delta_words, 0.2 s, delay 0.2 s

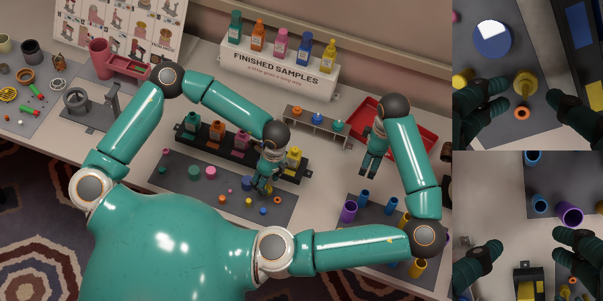R 400 1340 846, -1 100 -1, -40 -1 -91, 47, tips 0 -33 145, 12 31 147, -12 31 147. L 144 1470 860, 0 100 0, 73 0 68, 34, tips 0 27 146, 12 -25 146, -12 -25 147. Base. Camera 1520, 1 84 55, 100 -2 0

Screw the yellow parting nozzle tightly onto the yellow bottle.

R right 0 open 1t500500500i500501500m500501500 L down 29 away 1 tipaway 0 close 11t500494499i500505500m500506499 B500500500
